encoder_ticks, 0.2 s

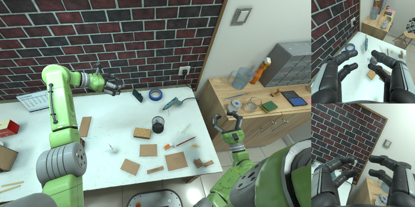R joints 61 -43 52 68 136 -84 -23, 438 -382 1065, 96 8 27, -5 -89 44, 29, tips 18 -25 131, 18 20 131, -18 20 131, -18 -20 131. L joints 12 -4 84 29 90 -114 63, 611 111 1140, 32 -74 -60, -90 -43 6, 31, tips 18 26 145, 18 -20 143, -18 -20 143, -18 20 143. Torso joints 799. Camera 106 -8 1637, 60 -7 -80, -12 -99 0
2738,1559,2639,2824,3598,1089,1785,29,18,-25,131,18,20,131,-18,20,131,-18,-20,131,2188,2004,3009,2373,3067,754,2769,31,18,26,145,18,-20,143,-18,-20,143,-18,20,143,799

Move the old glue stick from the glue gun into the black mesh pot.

2738,1560,2639,2823,3597,1088,1786,22,18,-21,131,18,18,130,-18,18,130,-18,-18,130,2188,2006,3007,2372,3066,754,2769,24,18,26,145,18,-22,144,-18,-22,144,-18,22,144,799
